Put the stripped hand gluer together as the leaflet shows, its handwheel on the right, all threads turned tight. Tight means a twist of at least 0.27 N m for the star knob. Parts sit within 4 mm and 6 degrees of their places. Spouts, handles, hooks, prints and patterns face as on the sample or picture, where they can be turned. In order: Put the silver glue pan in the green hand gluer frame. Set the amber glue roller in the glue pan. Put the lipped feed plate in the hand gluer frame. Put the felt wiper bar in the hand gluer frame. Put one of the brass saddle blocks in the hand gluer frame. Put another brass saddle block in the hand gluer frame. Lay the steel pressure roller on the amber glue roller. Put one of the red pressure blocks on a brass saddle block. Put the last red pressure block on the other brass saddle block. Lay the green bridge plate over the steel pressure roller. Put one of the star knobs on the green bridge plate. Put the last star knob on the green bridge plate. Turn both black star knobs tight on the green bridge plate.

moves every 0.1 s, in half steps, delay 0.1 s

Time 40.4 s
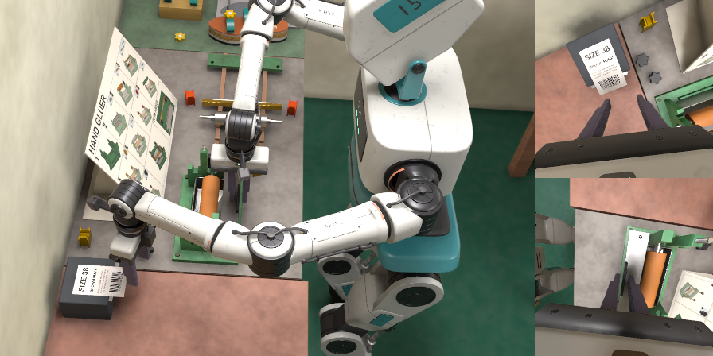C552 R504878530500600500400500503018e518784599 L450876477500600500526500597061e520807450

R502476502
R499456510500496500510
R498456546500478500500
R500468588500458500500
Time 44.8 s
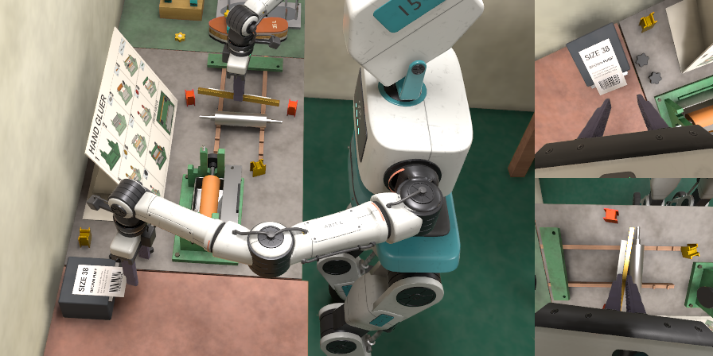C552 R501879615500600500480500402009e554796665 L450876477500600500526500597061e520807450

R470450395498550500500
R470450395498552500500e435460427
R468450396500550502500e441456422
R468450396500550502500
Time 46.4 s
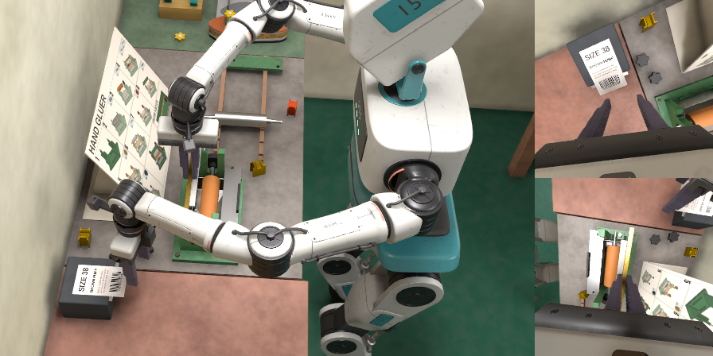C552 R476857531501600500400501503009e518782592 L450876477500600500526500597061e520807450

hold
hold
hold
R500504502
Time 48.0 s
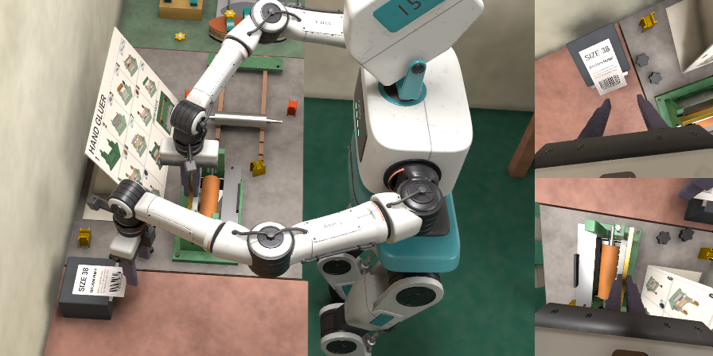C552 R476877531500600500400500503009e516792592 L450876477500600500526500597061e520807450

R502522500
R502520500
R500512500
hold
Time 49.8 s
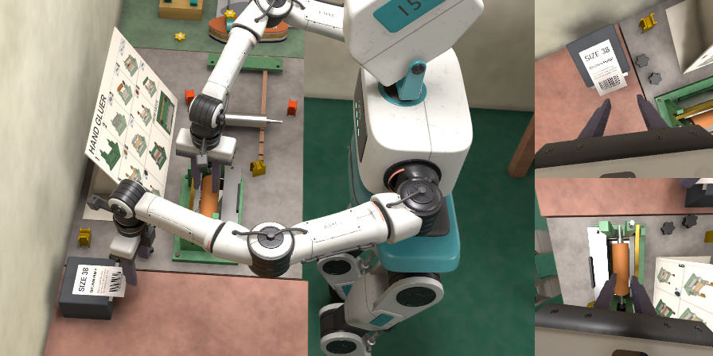C552 R490871536499600500405499530044e519779603 L448876479497600501526500597061e520807450

R590506569500566498500 L419504569510500541500
R577514580500566498500 L406506581513500549500
R560528588500564498500 L403508585513500551500
R546546589500558498500 L406520581513500549500
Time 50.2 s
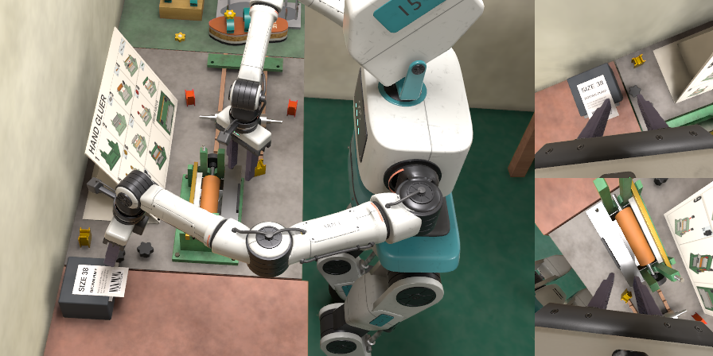C552 R507872549499600500427499568044e524772615 L433877492470595508526500597061e519810451

R534564584500550498500 L413540574512500545500
R524566567500538498500e501544554 L428548559510500539500
R516550546502526498500e495556548 L452540544507500529500
R509530527502514500500e499538530 L471524525504500516500
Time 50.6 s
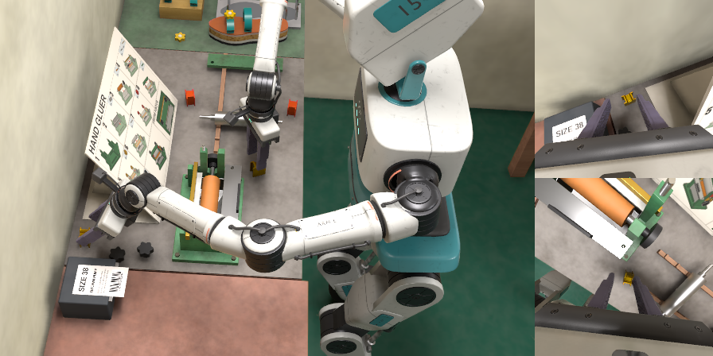C552 R515885566500600499458500591044e527776628 L415884508441579516526500597061e518818459

R503510510 Le499506510
L498502500
L500500500500500502500
hold
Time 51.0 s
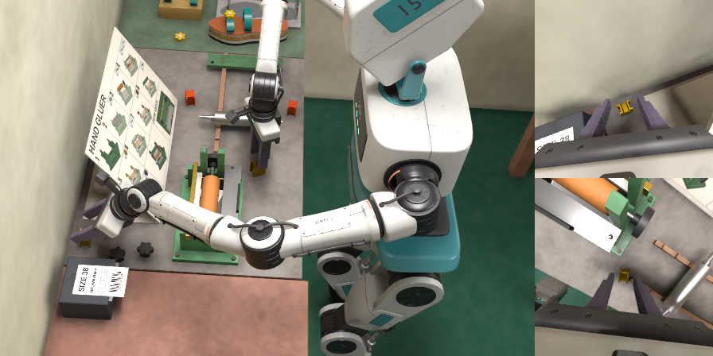C552 R516888570499600500463500593044e527781632 L411887511436575517525500597061e518821462

hold
R500500500 L500520498
L500538498500502500500
L500538500
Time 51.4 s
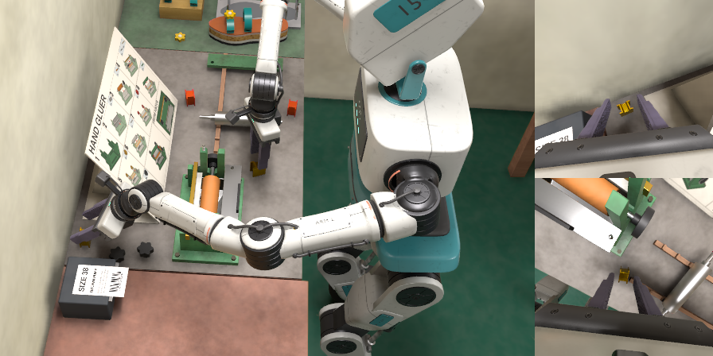C552 R516888570500600500463500593044e527781632 L411889511435574517525500597061e518822463

L500526500
R500500500 L500512500
hold
R500500500500502498500 L500502500
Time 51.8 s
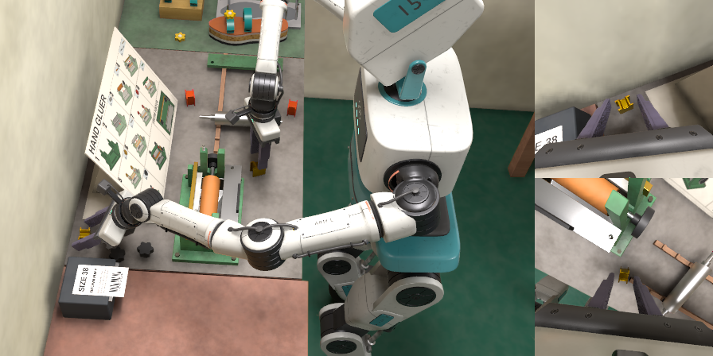C552 R516888570500600500463500593044e527781632 L411895511435574518526500596061e518825464

L500502500500500500460
R500500500500500500500 L500500500500500500460
L500500500500500500460
hold
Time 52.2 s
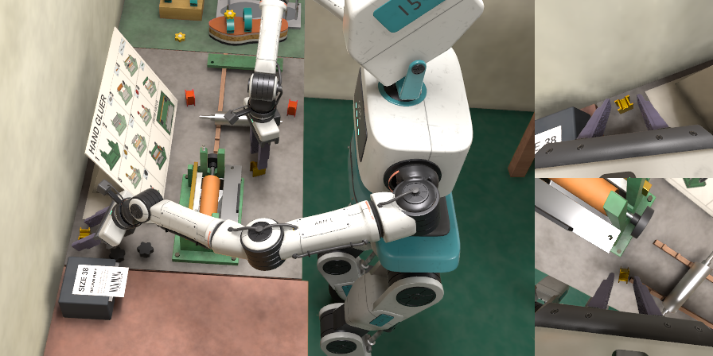C552 R516888570500600500464500593044e527781632 L411895511435574517526500596061e518825465

L500500500500500500460
L500500500500500500460
hold
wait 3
L510480499
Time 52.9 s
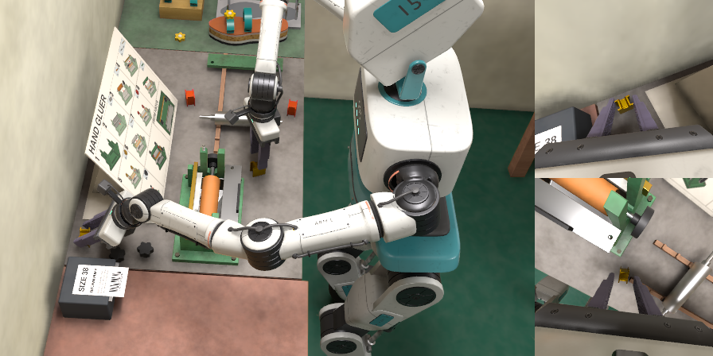C552 R516888570500600500464500593044e527781632 L411895511435574517526500596040e518825464

L522462498
L551456495
L579458494500502500500
L596462483e531470407
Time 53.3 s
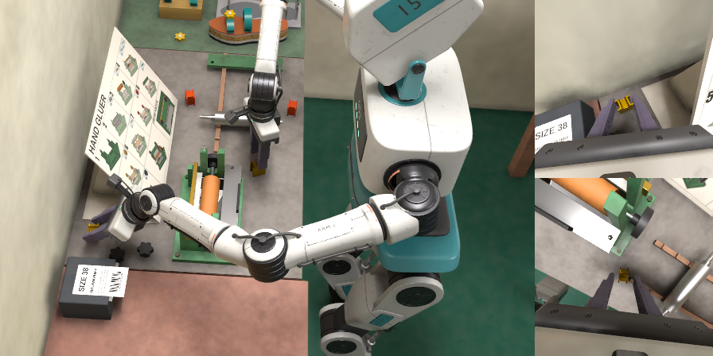C552 R516888570500600500464500593044e527781632 L422887510435574517527501596040e521820450

L605468472502502498500e541472405
L605472456502504498500
L598476437
L584498424
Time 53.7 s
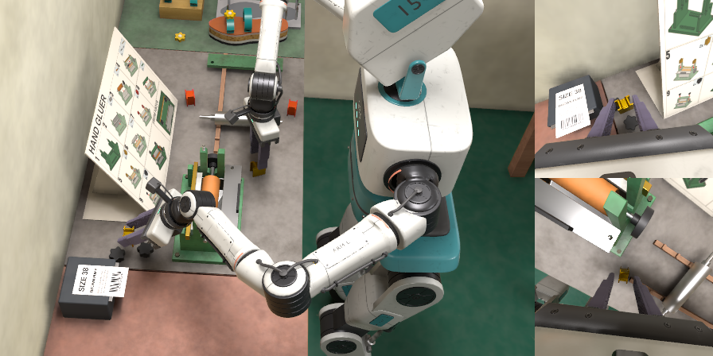C552 R516888570500600500464500593044e527781632 L442881502436574519528500596040e529816434

L568530418500502500500
L552552423e564508444
L539554431498502498500
L526544456
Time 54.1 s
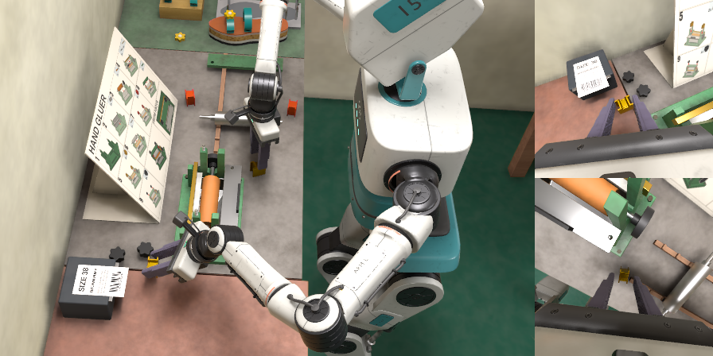C552 R516888570500600500464500593044e527781632 L456888485436574520529500596040e544816417

L510532483500500500500
L502522496
L500512500
L500506500
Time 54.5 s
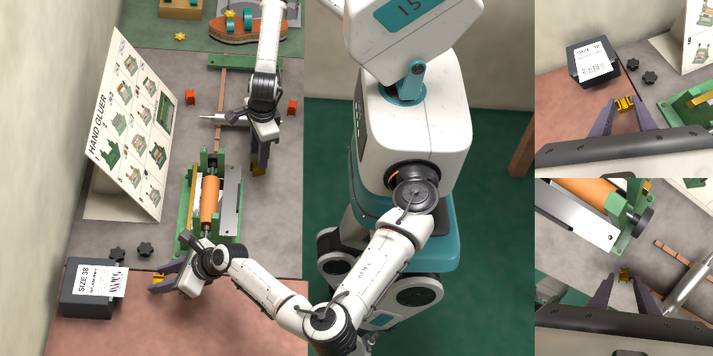C552 R516888570500600500464500593044e527781632 L458895481436574520530500595040e548819415

hold
L500500500
hold
L500500500500500500510
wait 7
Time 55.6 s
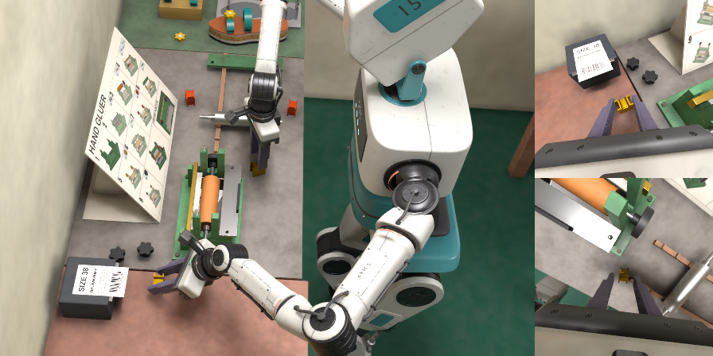C552 R516888570500600500464500593044e527781632 L458895481436574520530500595049e548819415

hold
L500486500
L500464500
L500450498499486494500
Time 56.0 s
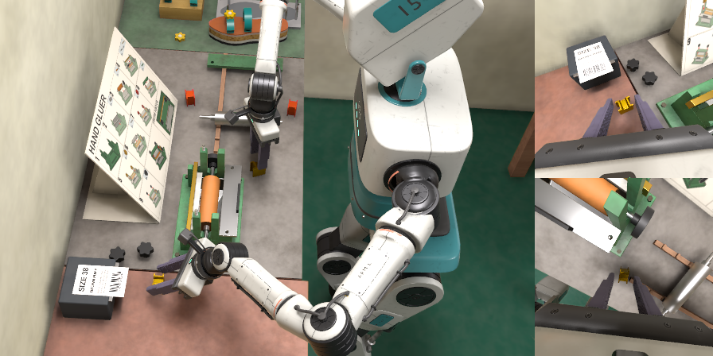C552 R516888570500600500464500593044e527781632 L458893481436574520530500595050e548819415

L499452494497464486494e468476519
L499468494498448480500e446478539
L501492490498438476500
L503506490500434474500
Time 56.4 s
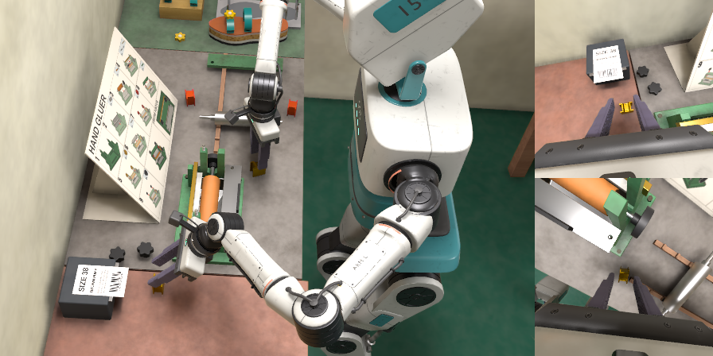C552 R516888570500600500464500593044e527781632 L458884480442582501500499600044e542814418

L505510492504434474500
L504508496508434475500
L506508497512434475500
L506508499514436479500
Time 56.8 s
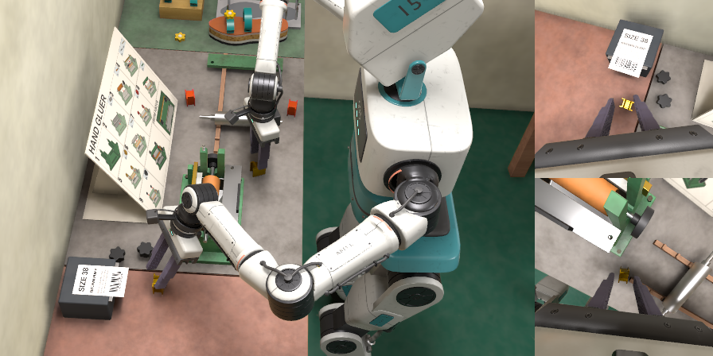C552 R516888570500600500464500593044e527781632 L459886478469593480445500584044e528815435

L504508500516436481500
L504506504520434484500
L503506506521434486500
L501506506523436488500
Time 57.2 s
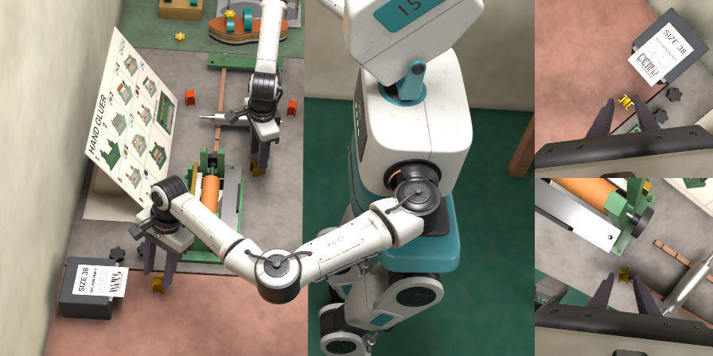C552 R516888570500600500464500593044e527781632 L460888479492598484411500546044e524817442

L499506508525436492500
L497504506520444496500
L498504504514460497500
L498502502508478501500
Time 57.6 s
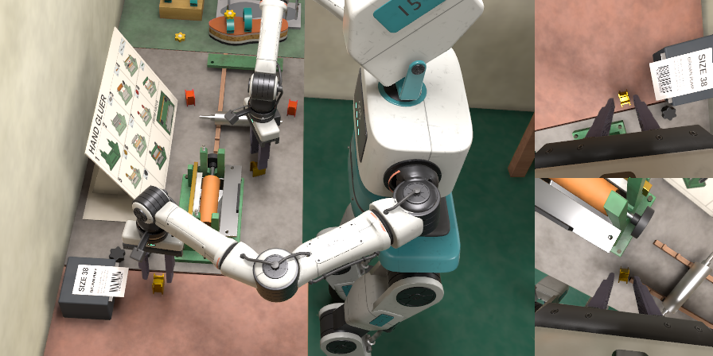C552 R516888570500600500464500593044e527781632 L460889480501600498400501506044e524820443

hold
L500500500502500500500
hold
hold
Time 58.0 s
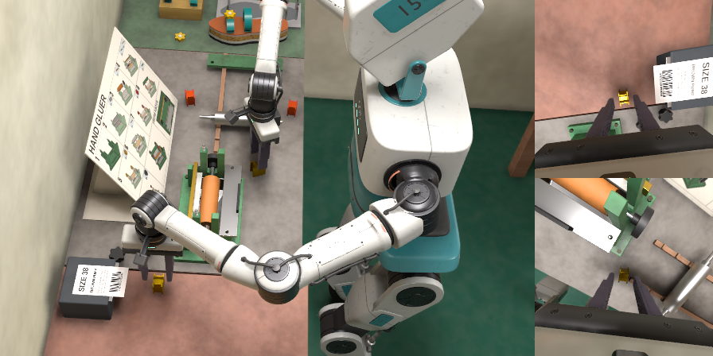C552 R516888570500600500464500593044e527781632 L460889481500600500400500502044e525820442

L500512500
L500532502498502500500
L500538502
L500530500
